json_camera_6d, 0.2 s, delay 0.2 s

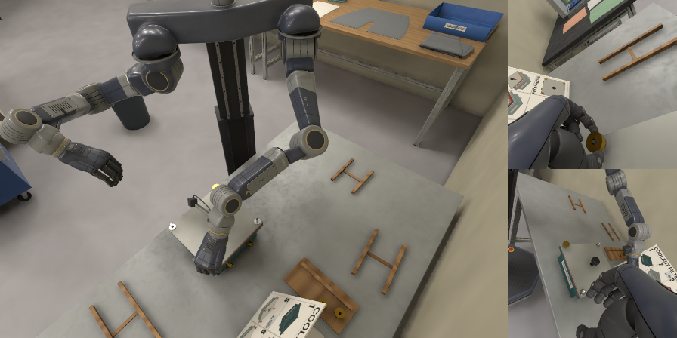R -437 20 794, 5 65 76, 100 0 -6, 40, tips 15 19 124, 21 74 126, 4 74 125, -13 75 122, -28 76 109. L -130 290 801, 5 65 76, 47 -69 55, 12, tips 12 -28 124, 19 -66 125, 6 -44 70, -10 -41 62, -22 -41 55. Base. Camera 916, -5 -65 -76
{"right": {"position": [-0.437, 0.020, 0.794], "rotation": [0.043, -0.764, 0.644, 0.998, 0.003, -0.064], "gripper": 0.040, "thumb": [0.015, 0.019, 0.124], "index": [0.021, 0.074, 0.126], "middle": [0.004, 0.074, 0.125], "ring": [-0.013, 0.075, 0.122], "little": [-0.028, 0.076, 0.109]}, "left": {"position": [-0.130, 0.290, 0.801], "rotation": [-0.883, -0.326, 0.339, 0.467, -0.690, 0.552], "gripper": 0.012, "thumb": [0.012, -0.028, 0.124], "index": [0.019, -0.066, 0.125], "middle": [0.006, -0.044, 0.070], "ring": [-0.010, -0.041, 0.062], "little": [-0.022, -0.041, 0.055]}, "base": [0.000, 0.000, 0.000]}

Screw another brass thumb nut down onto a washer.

{"right": {"position": [-0.436, 0.020, 0.794], "rotation": [0.043, -0.764, 0.644, 0.998, 0.003, -0.064], "gripper": 0.040, "thumb": [0.015, 0.019, 0.124], "index": [0.021, 0.074, 0.126], "middle": [0.004, 0.073, 0.125], "ring": [-0.013, 0.075, 0.122], "little": [-0.028, 0.077, 0.109]}, "left": {"position": [-0.130, 0.290, 0.801], "rotation": [-0.882, -0.326, 0.339, 0.468, -0.690, 0.552], "gripper": 0.000, "thumb": [0.007, -0.045, 0.122], "index": [0.024, -0.050, 0.122], "middle": [0.006, -0.044, 0.069], "ring": [-0.010, -0.041, 0.061], "little": [-0.022, -0.041, 0.056]}, "base": [0.000, 0.000, 0.000]}
